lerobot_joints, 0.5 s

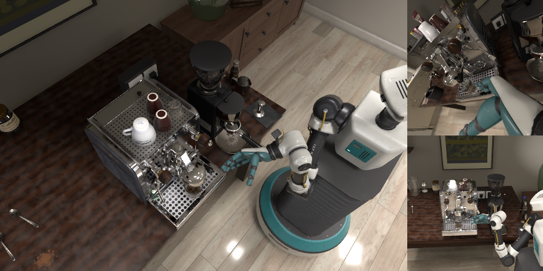R joints 45 -15 136 -46 -104 92, 496 -288 237, 94 6 -34, -6 -93 -35, 96, tips 15 -12 123, 21 106 124, 4 106 126, -12 107 121, -28 104 103. Torso joints 190. Camera 919 -107 1176, -42 -33 -84, -66 75 3
{"j1.pos": 45.4, "j2.pos": -15.1, "j3.pos": 136.0, "j4.pos": -46.3, "j5.pos": -103.8, "j6.pos": 92.2, "grip.pos": 100, "thumb_x.pos": 15.5, "thumb_y.pos": -12.5, "thumb_z.pos": 122.9, "index_x.pos": 21.4, "index_y.pos": 105.8, "index_z.pos": 124.1, "middle_x.pos": 4.1, "middle_y.pos": 106.3, "middle_z.pos": 125.7, "ring_x.pos": -12.2, "ring_y.pos": 107.0, "ring_z.pos": 121.2, "little_x.pos": -28.0, "little_y.pos": 103.7, "little_z.pos": 102.6, "t1.pos": 189.7}

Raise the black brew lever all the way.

{"done": true}
